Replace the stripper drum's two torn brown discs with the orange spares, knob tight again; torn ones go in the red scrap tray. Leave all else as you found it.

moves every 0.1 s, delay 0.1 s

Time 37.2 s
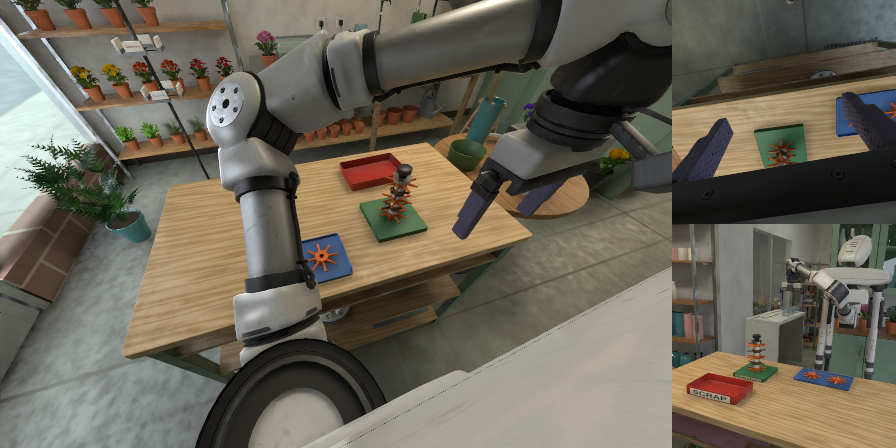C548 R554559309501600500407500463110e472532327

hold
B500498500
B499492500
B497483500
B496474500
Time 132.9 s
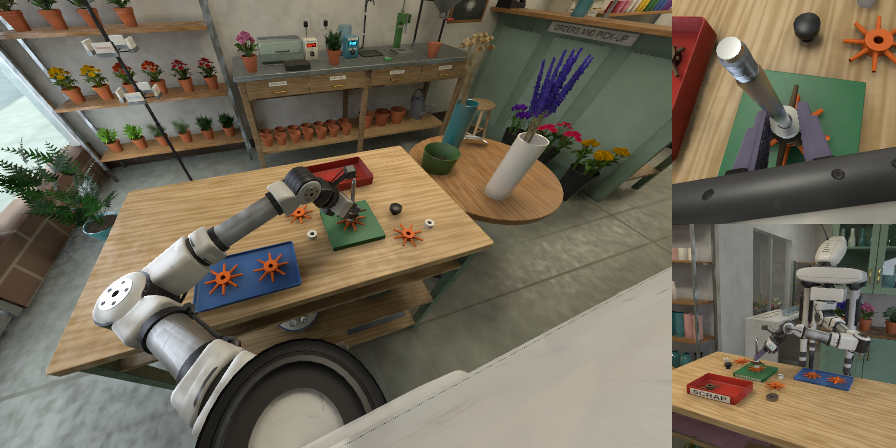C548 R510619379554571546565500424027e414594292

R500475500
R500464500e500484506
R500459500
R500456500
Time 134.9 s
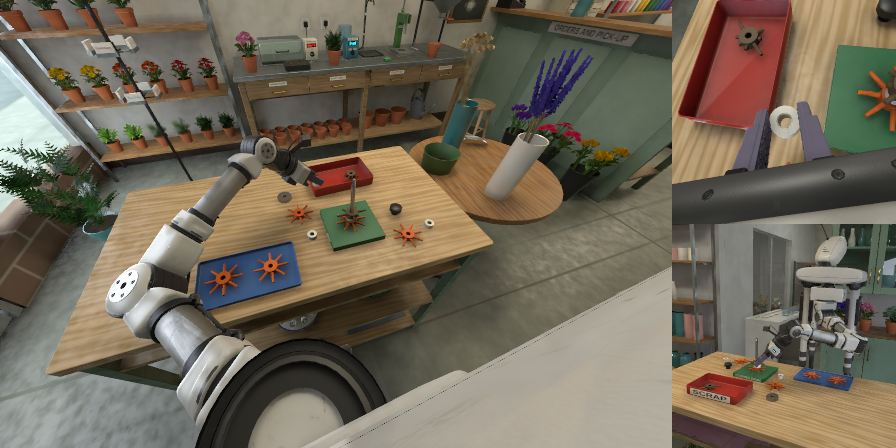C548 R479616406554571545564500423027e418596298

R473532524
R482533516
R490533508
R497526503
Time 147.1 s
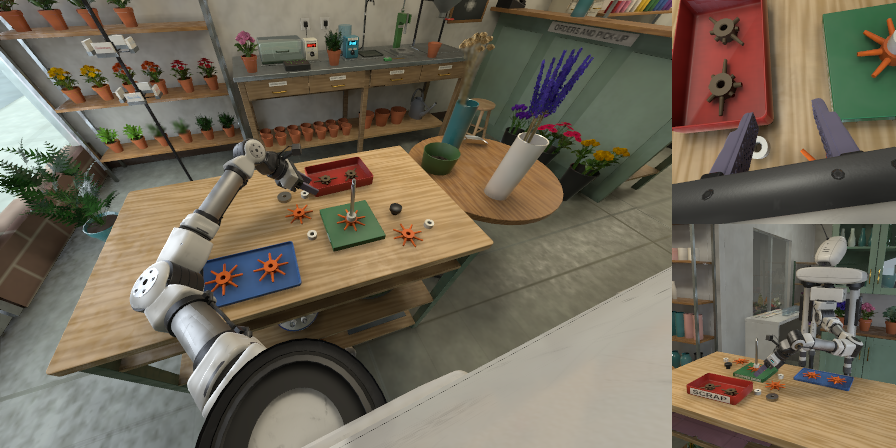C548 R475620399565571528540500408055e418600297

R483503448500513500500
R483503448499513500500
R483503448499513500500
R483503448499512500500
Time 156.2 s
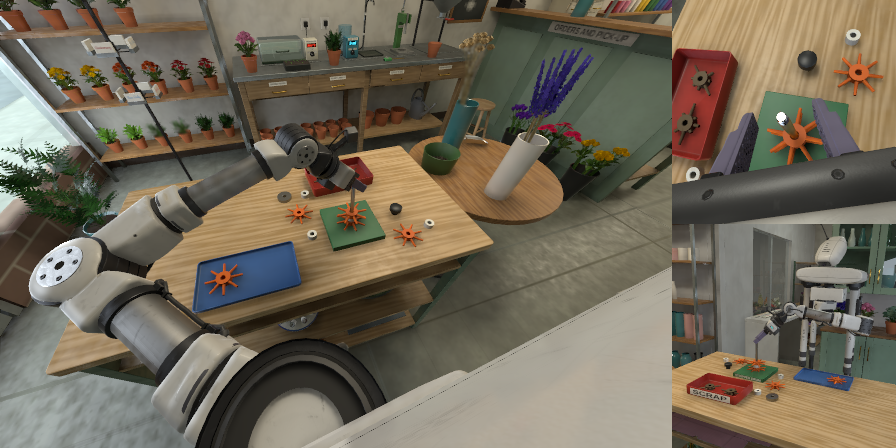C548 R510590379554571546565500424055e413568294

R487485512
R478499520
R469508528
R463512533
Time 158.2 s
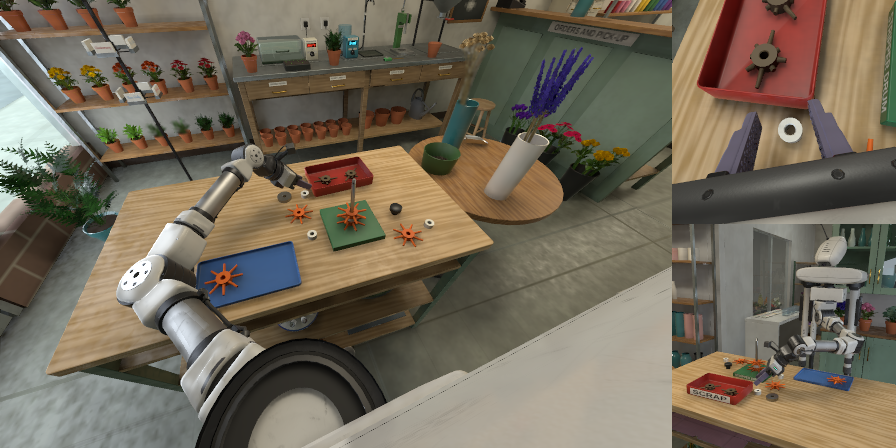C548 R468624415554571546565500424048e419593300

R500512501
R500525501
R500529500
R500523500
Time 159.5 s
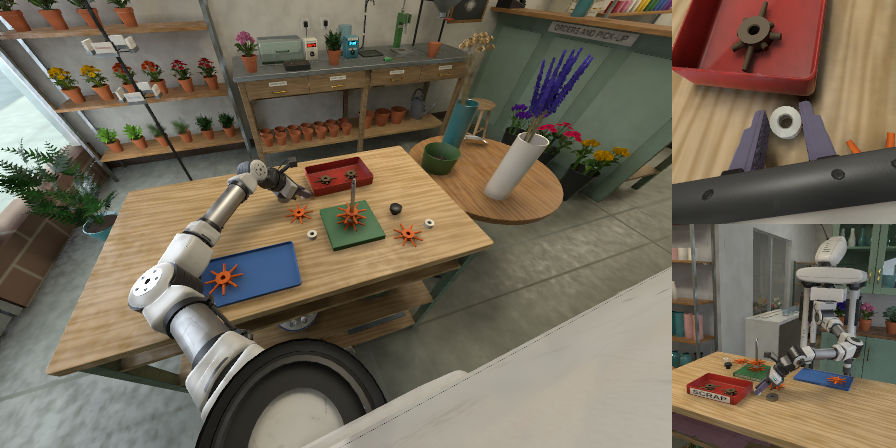C548 R468636415554571546565500424027e420599300

hold
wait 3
R500488500
R501475499
R504464496
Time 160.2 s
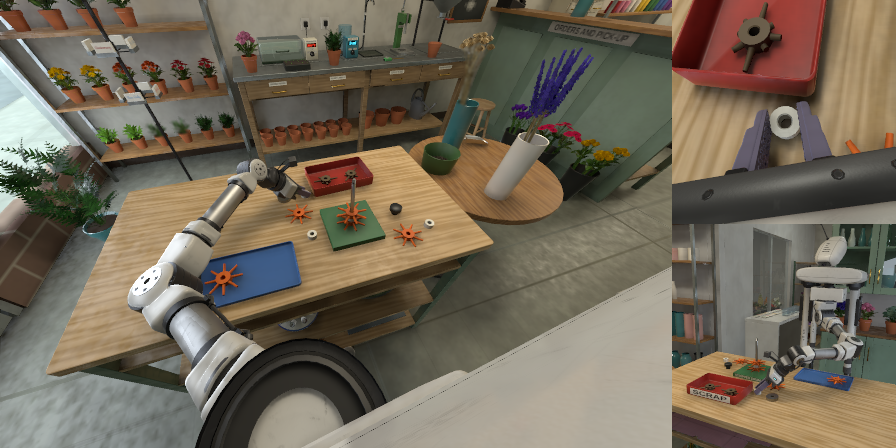C548 R468632415554571546565500424027e419596300

R510460491
R518459484
R525462477
R530466473
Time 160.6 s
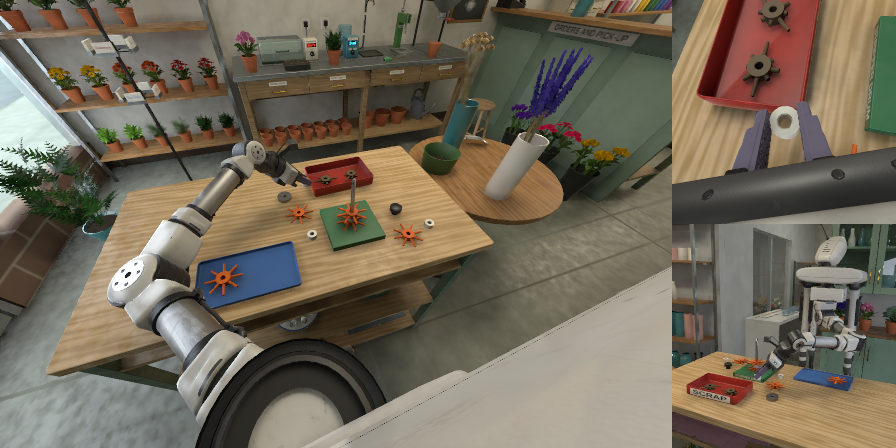C548 R474616410554571546565500424027e416588298

R532468471
R533469471
R533469471
R533470471
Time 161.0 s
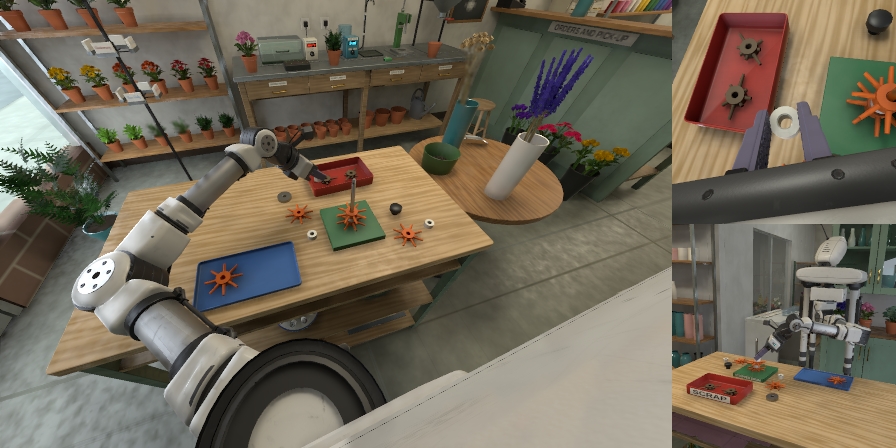C548 R488602398554571546565500424027e413579294

R533470470
R533469470
R532470472
R528476476
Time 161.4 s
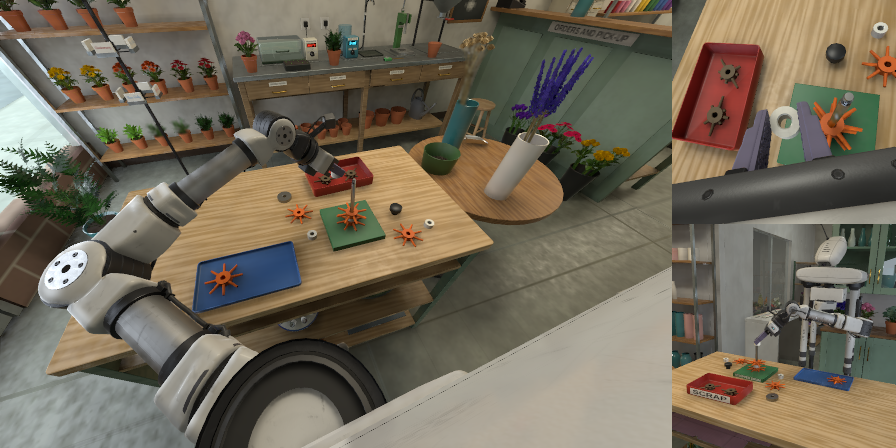C548 R502589386554570546565500424027e413569294

R522484480
R514497487
R507508494
R503509498
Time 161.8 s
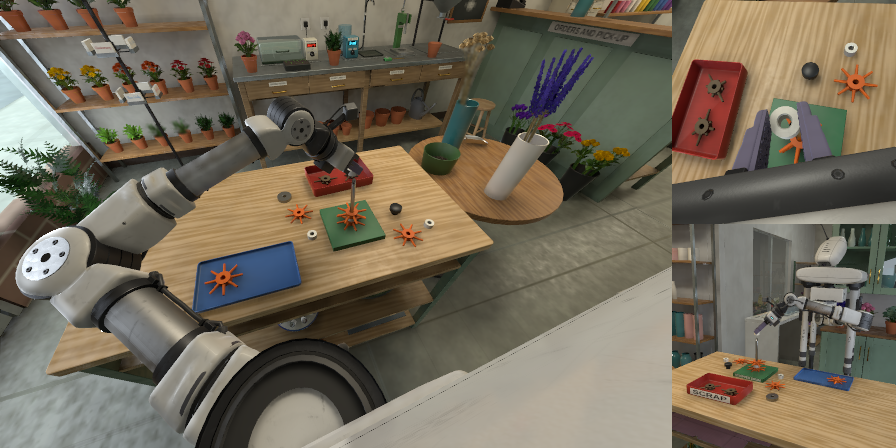C548 R510585379554571546565500424027e413566294

hold
R500500500
hold
hold
hold
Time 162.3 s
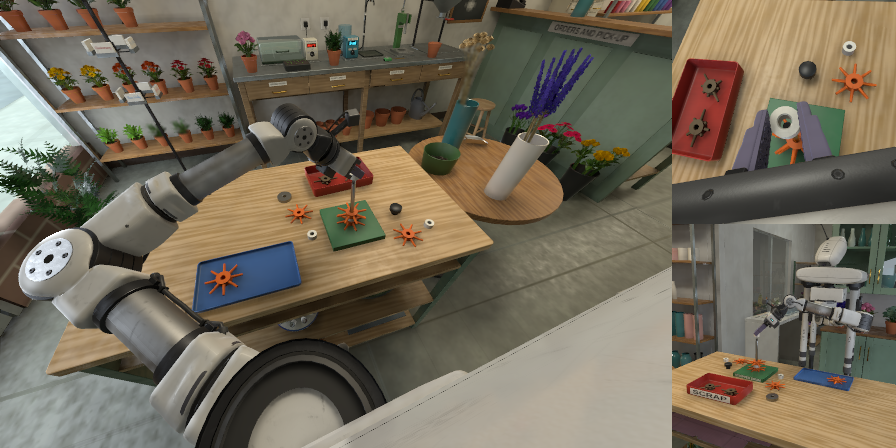C548 R510586379554570546565500424027e413567294

R500506500
R500511501
R500514501
R500515500
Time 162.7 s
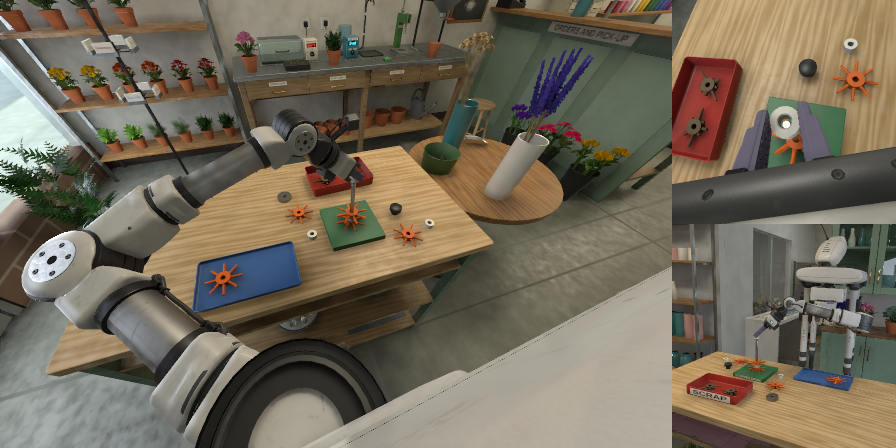C548 R510590379554570546564500424027e413568294

R500521500e499514500
R500528500
R500535500
R500539500
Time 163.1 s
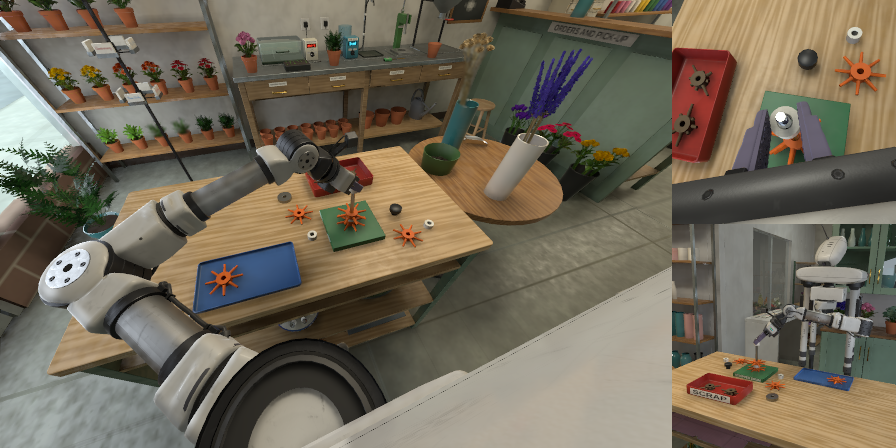C548 R511602379554570546564500424027e413575293

R500540500
R500538499
R500529499
R500518500
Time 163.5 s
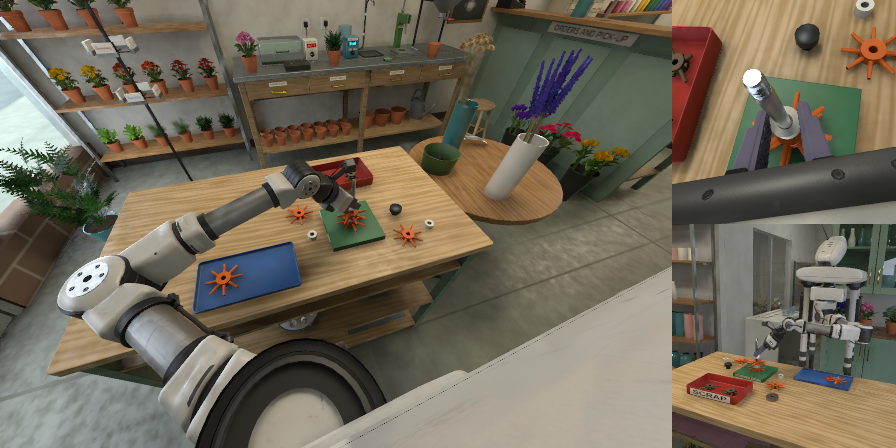C548 R511617379554570546565500424027e412583292

R500509500
hold
hold
R500500500500500500521
hold
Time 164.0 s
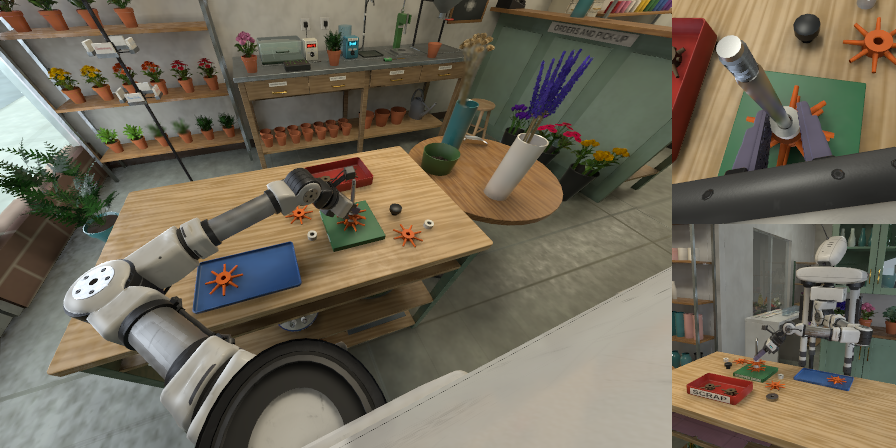C548 R510619379554570546565500424027e412584292

hold
hold
R500500500
hold
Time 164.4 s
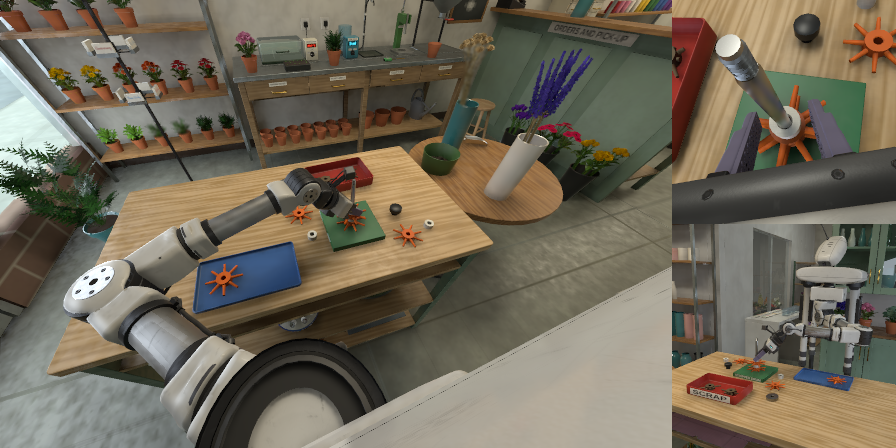C548 R510619379554570546565500424048e412584292

R500498500
R500489500
R500477500
R500463500
R500453500
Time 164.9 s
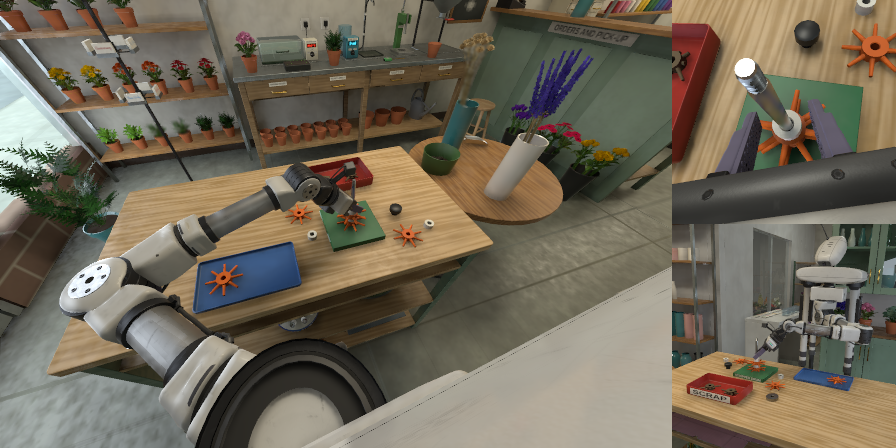C548 R510613379554570546565500424048e412580292

R500449500
R500450500
R501457500
R504467499500500500507
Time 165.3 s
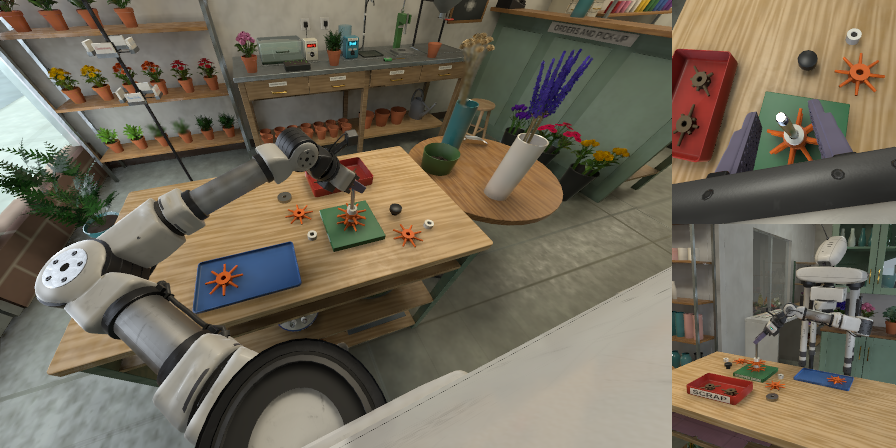C548 R510592379554570546565500424048e413569294

R511484498
R519500496
R529515493
R537524491
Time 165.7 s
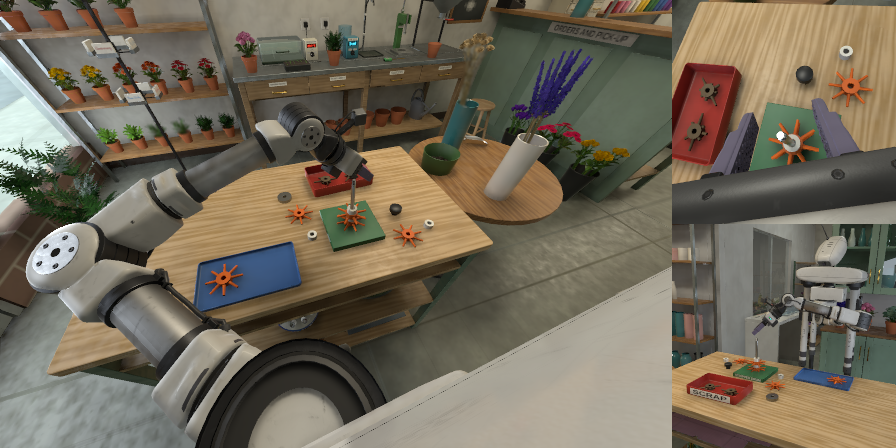C548 R516587378554570546565500424055e416565298

R541527489500500500500
R542528489
R542528489
R542528489
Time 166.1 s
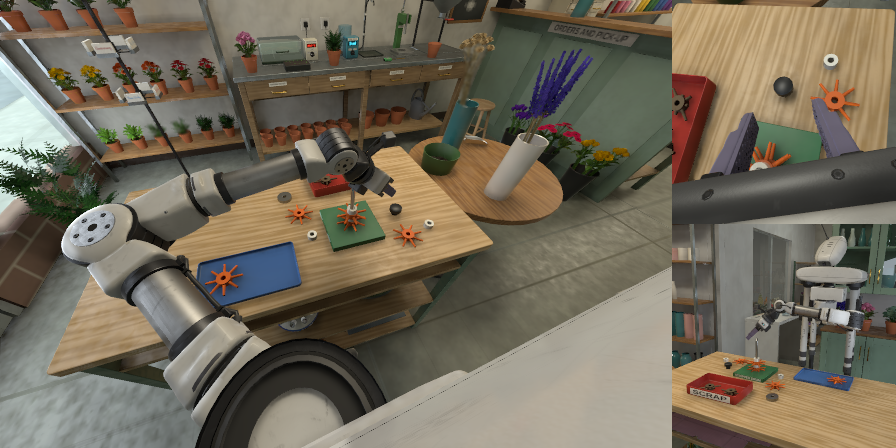C548 R534598374554571546565500424055e423565308

R541529489
R538531490
R530535492
R522538494
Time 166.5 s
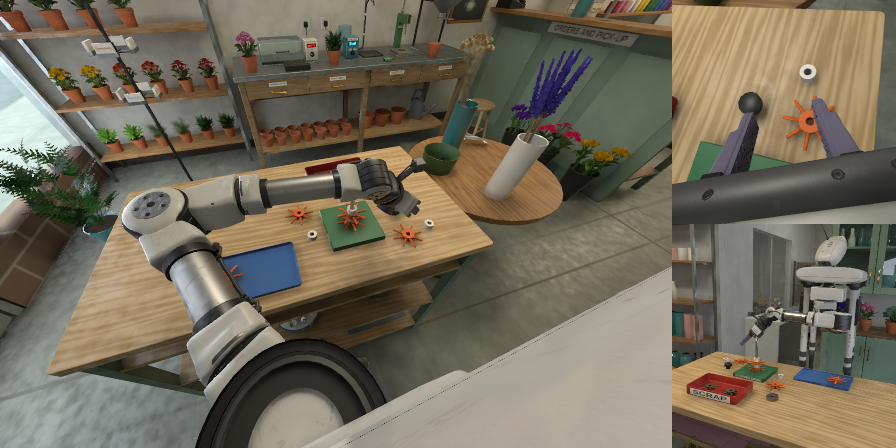C548 R550611370554571546565500424055e433570319

R513535496
R506527498
R501515500
hold
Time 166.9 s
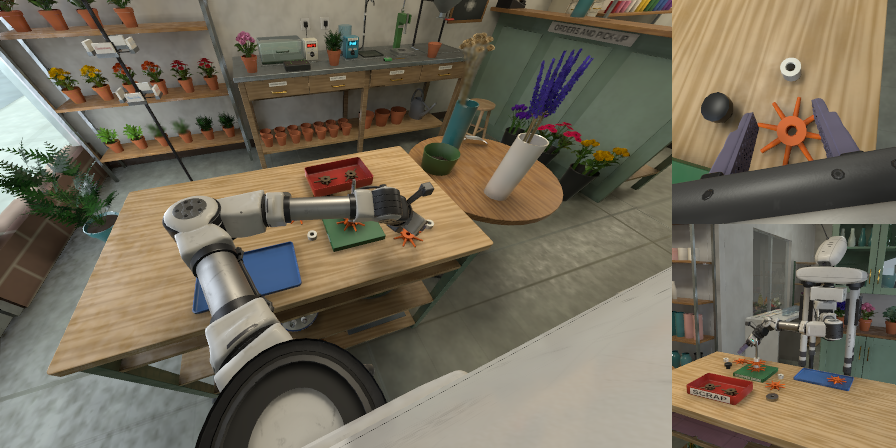C548 R555625368554571546565500424055e436578322

R499501500
hold
R500502500
R500511500
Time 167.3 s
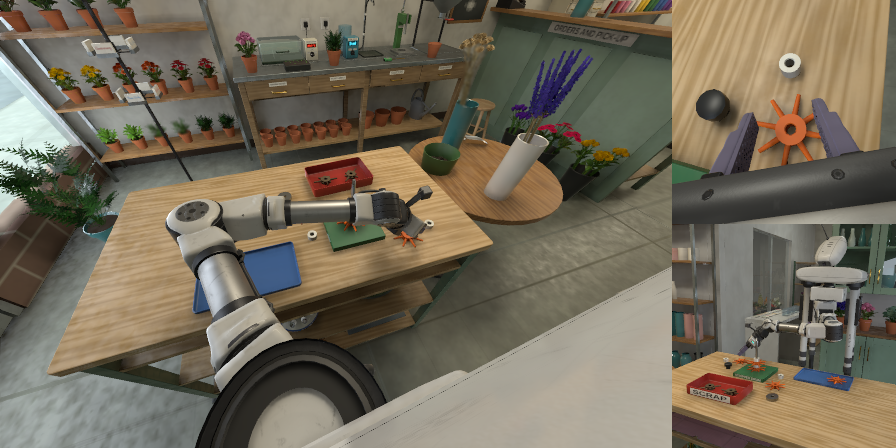C548 R555625368554571546565500424055e436579322

R500521500
R500524500
R499521500
R499512500
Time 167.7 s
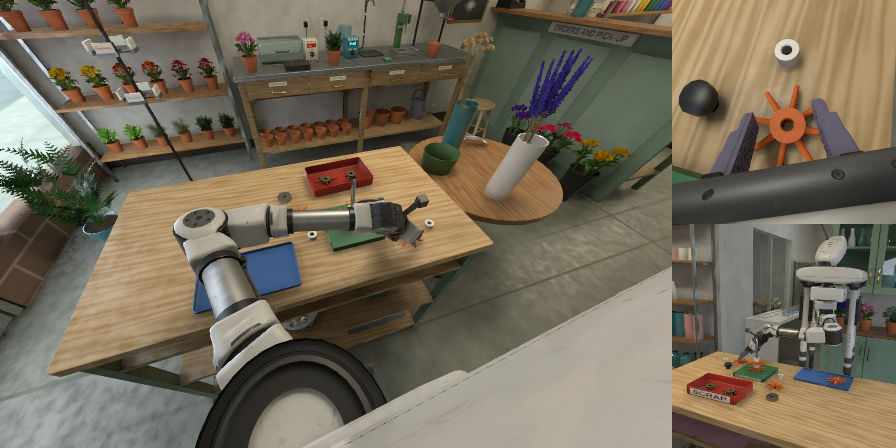C548 R555634368554571546564500424055e436585321

hold
R500501500
R500500500500500500460
R500500500500500500460
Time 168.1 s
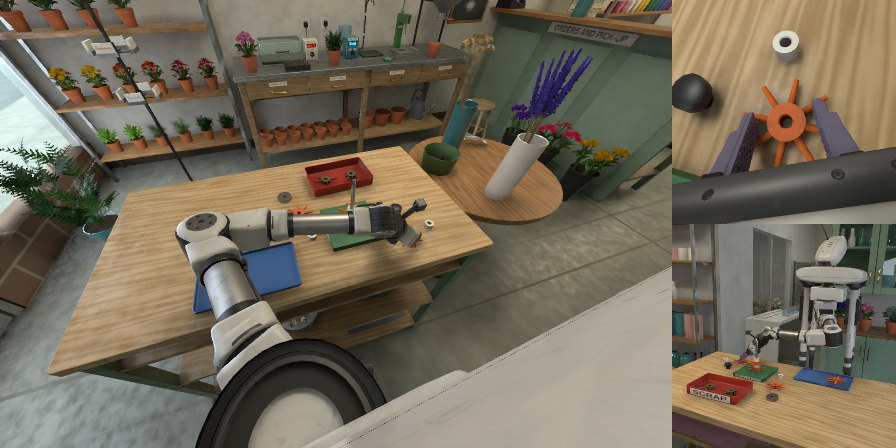C548 R555635368554571546565500424055e436586321

R500500500500500500460
R500500500500500500460
R500500500500500500465
hold
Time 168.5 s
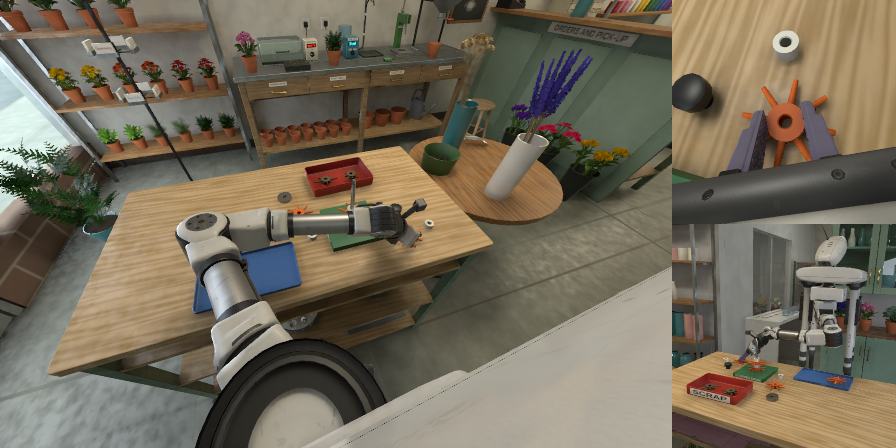C548 R555635368554571546565500424034e436586321

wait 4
R500489500e499489501
R500476500e500479502
R498463501
R495455501
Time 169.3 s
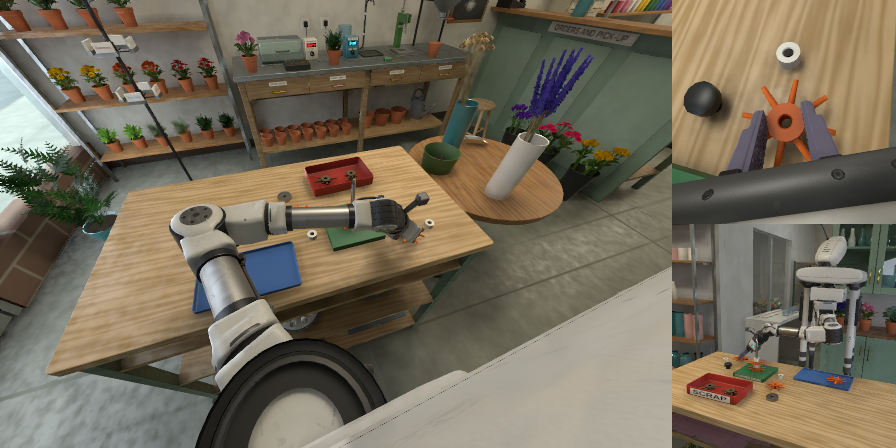C548 R555626368554571546565500424034e436578321

R490451502
R486451503
R480454505
R474457507
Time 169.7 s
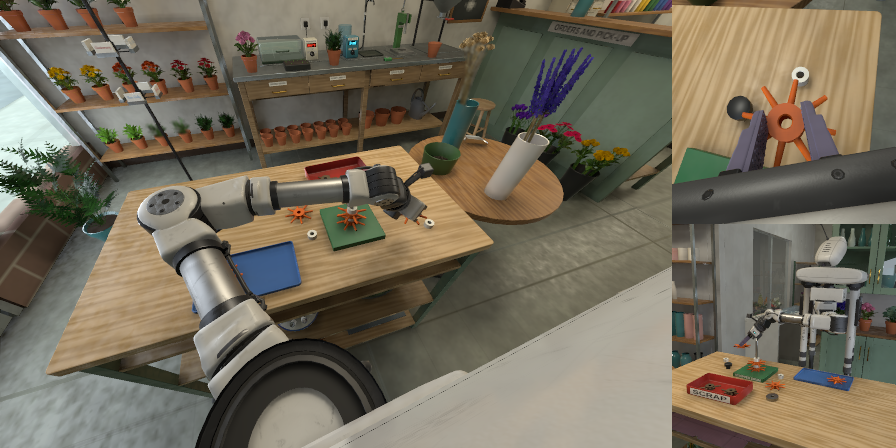C548 R549605370554571546565500424034e431566317

R468461509
R464465510
R461470511
R458475511
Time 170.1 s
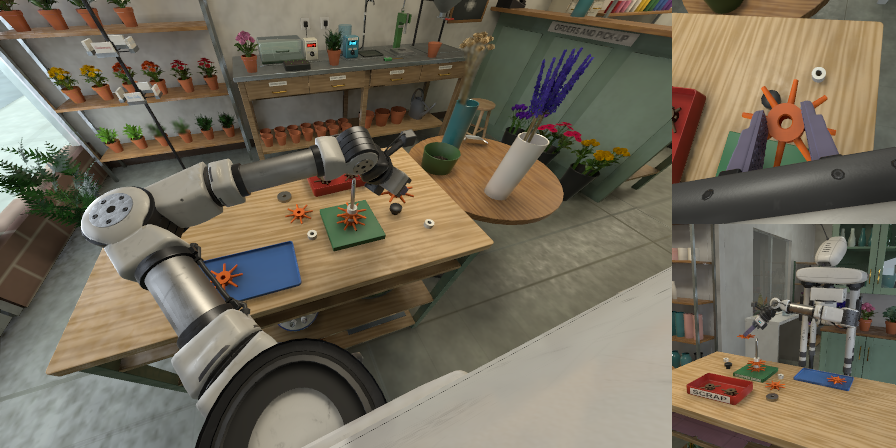C548 R534590373554570546565500424034e423561306

R455479512
R455481512
R462486510
R470493508
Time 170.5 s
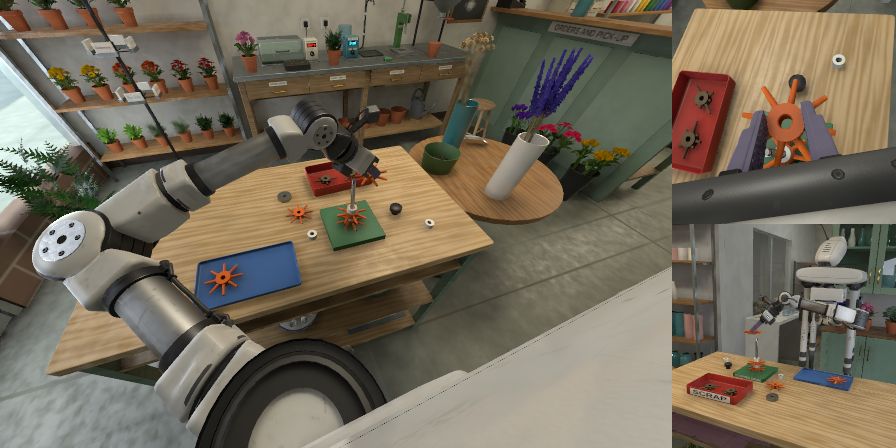C548 R516582377554570546564500424034e416564297

R481503505
R491511502
R497510501
hold
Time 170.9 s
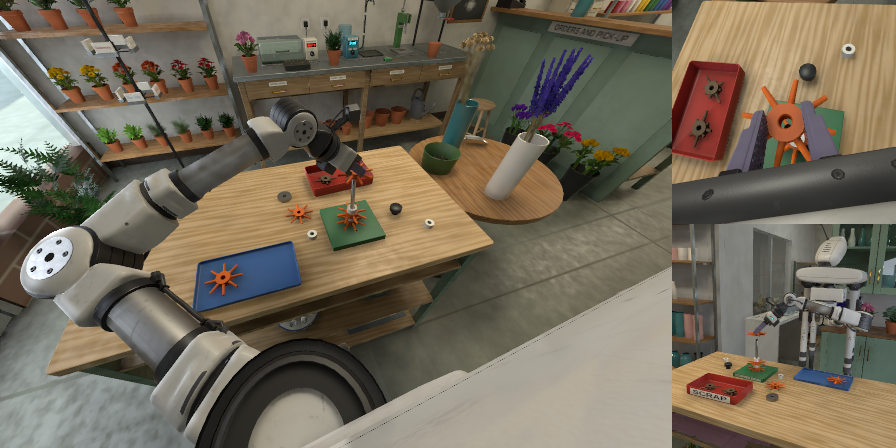C548 R510585379554570546565500424034e414567294

hold
hold
R500506500
R500513499
R500516500
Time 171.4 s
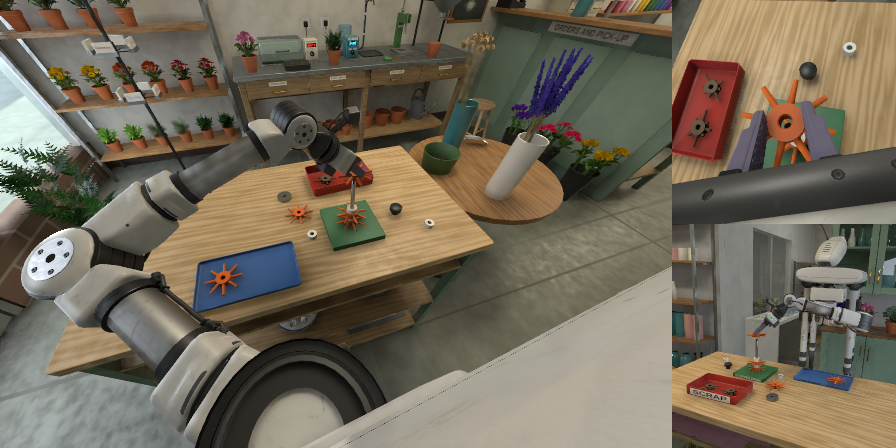C548 R510586379554571546565500424034e413568294

R500518500
R500526500
R500536500
R500542500
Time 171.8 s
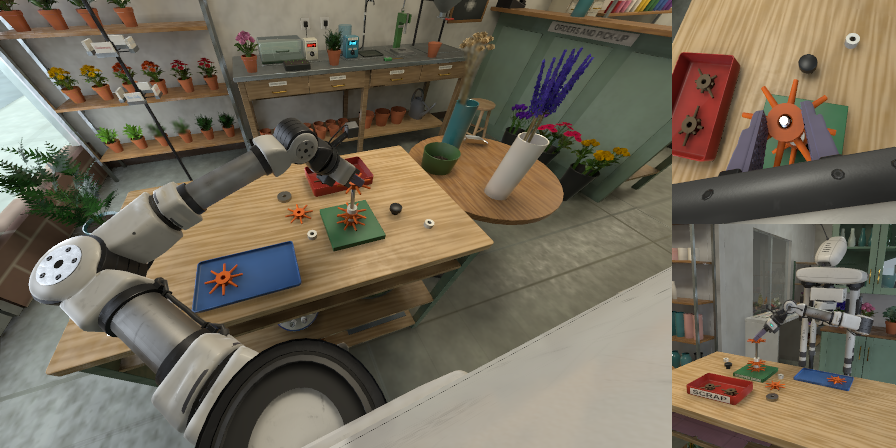C548 R510596379554570546565500424034e413573293

R500542499
R500533499
R500522499
R500511499
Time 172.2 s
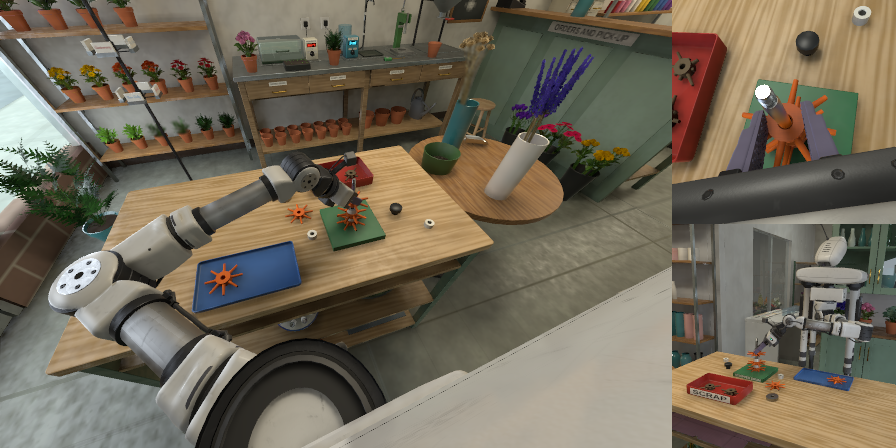C548 R510612379554570546565500424034e412580292

hold
hold
R500500500499500500521
hold
hold
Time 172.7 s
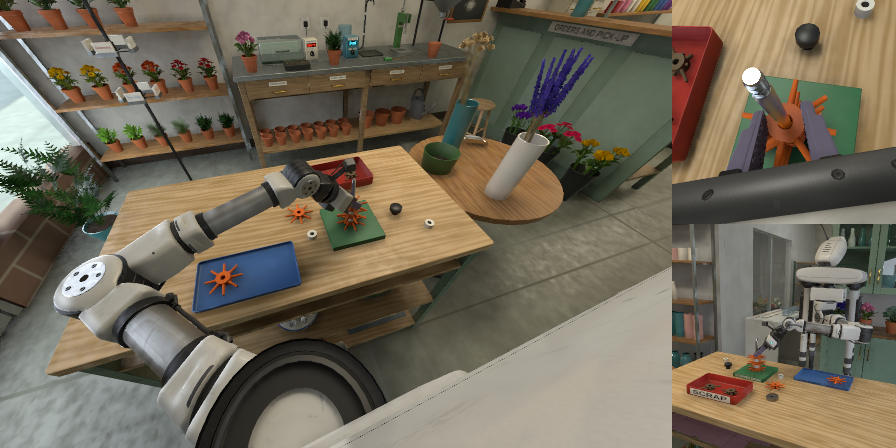C548 R510613379554571546565500424034e412581292

hold
hold
hold
R500498500
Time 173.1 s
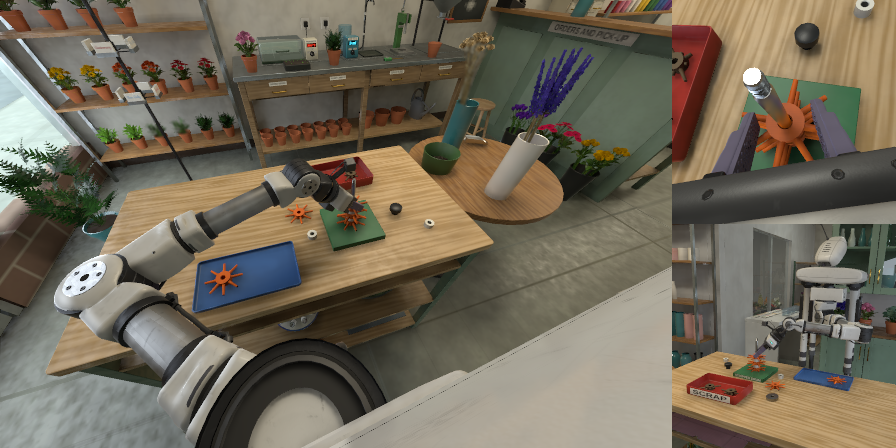C548 R510613379554571546565500424055e412581292

R500487500
R500475500
R500461500
R500452500
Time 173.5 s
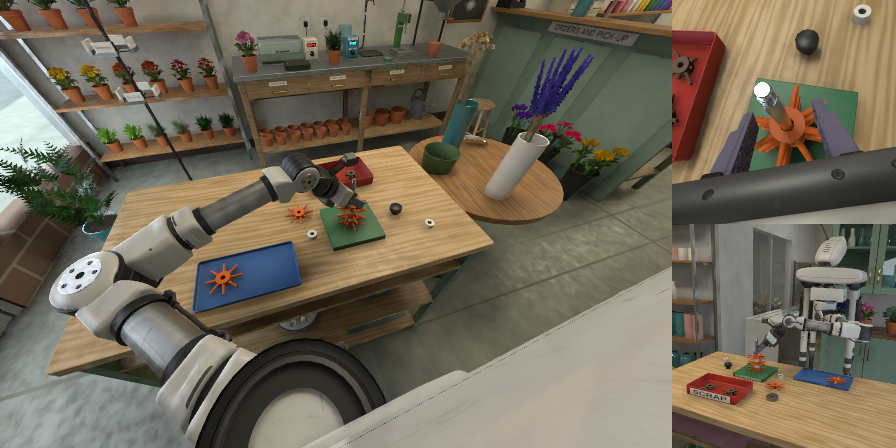C548 R510604379554571546565500424055e412576293

R500449500
R499455500500500500493
R497471499
R492490497
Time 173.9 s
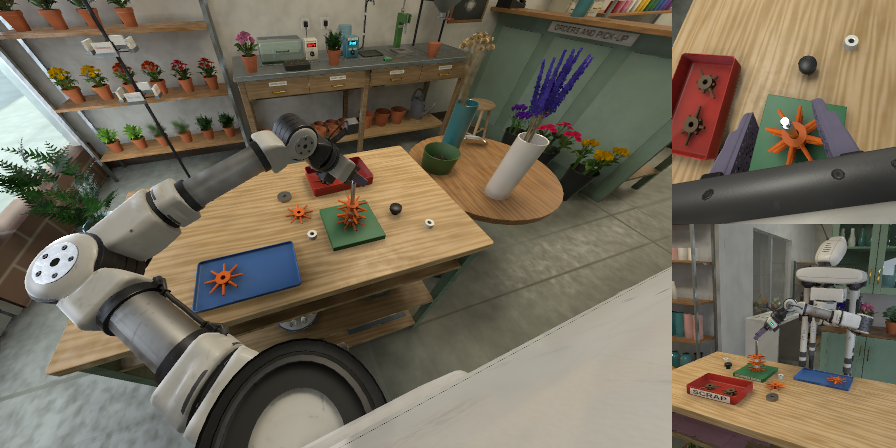C548 R510587379554571546565500424055e413567294

R484511494
R477527491
R472537490
R470541489
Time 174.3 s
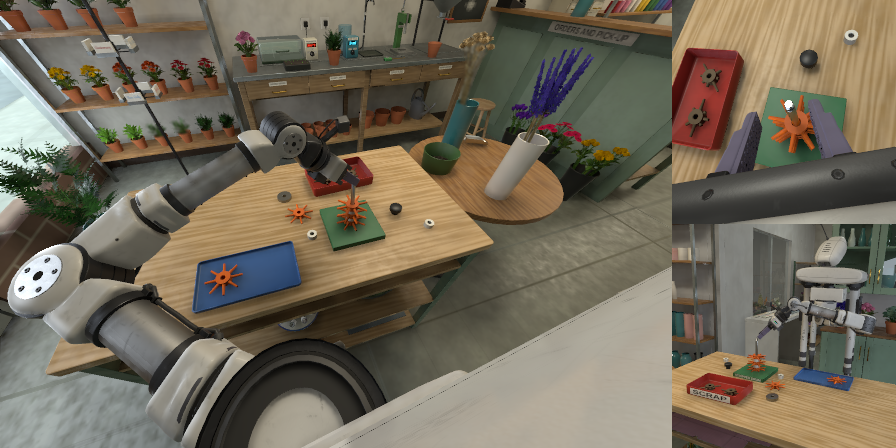C548 R503593376554571546565500424048e409574285

R468543488
R468543488
R468542488
R470541488
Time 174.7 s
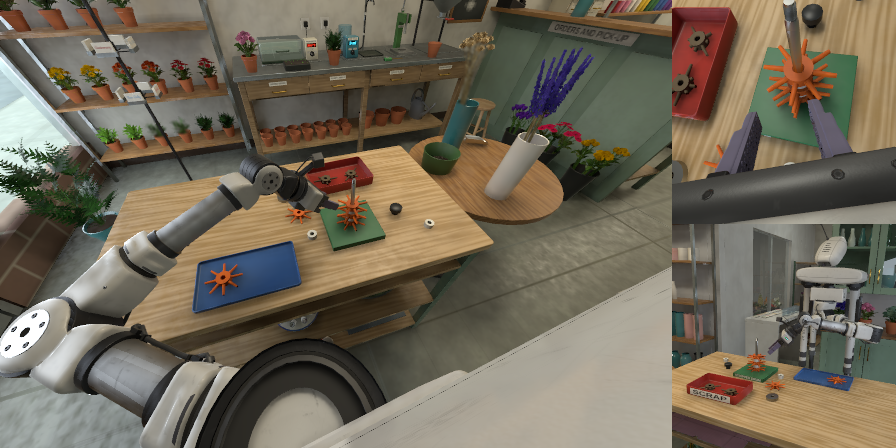C548 R489611371554571546565500424048e405587271

R475534490
R482525493
R490513497
R496505499
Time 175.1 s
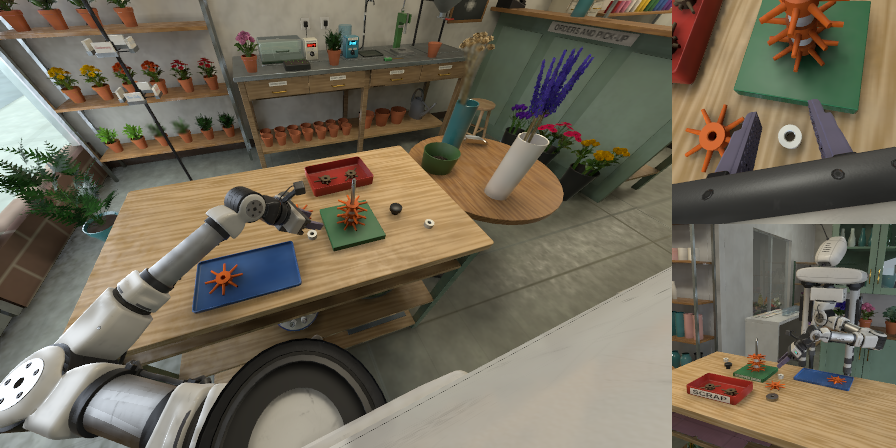C548 R480624367554571546565500424048e405594262

hold
hold
R500512500
R500524500
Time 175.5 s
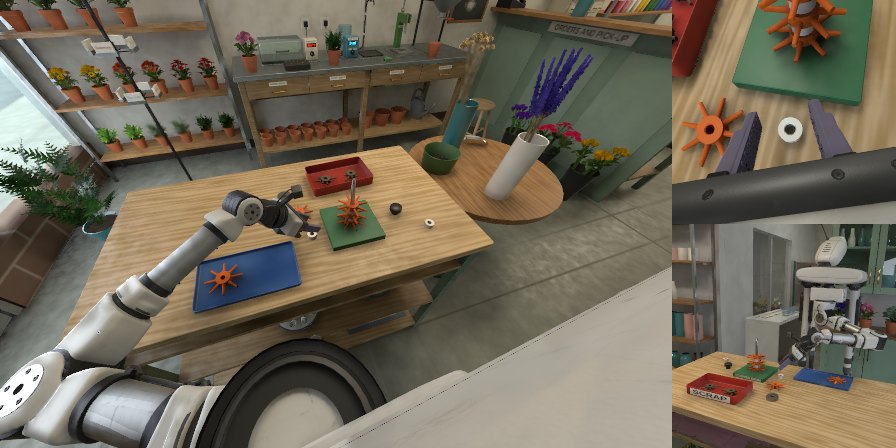C548 R479626367554571546565500424048e405595262

R500528500
R500523500
R500514500
hold
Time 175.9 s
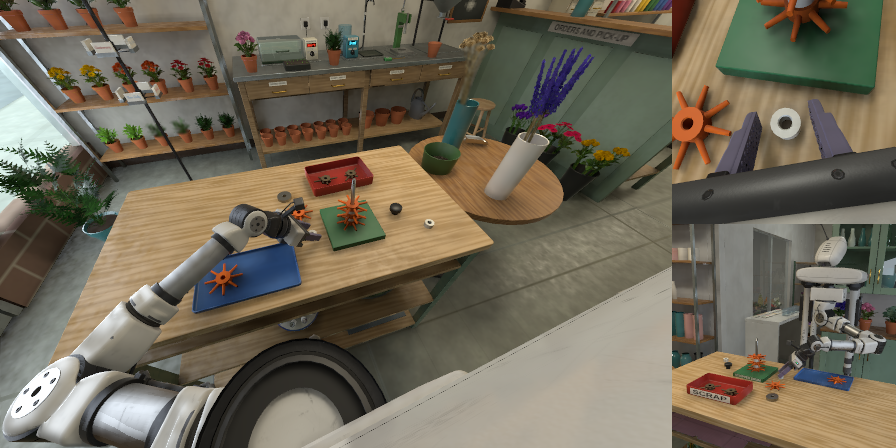C548 R480635367554571546565500424048e406600261

hold
R499500500500500500460
R499500500500500500460
R500500500500500500460
hold
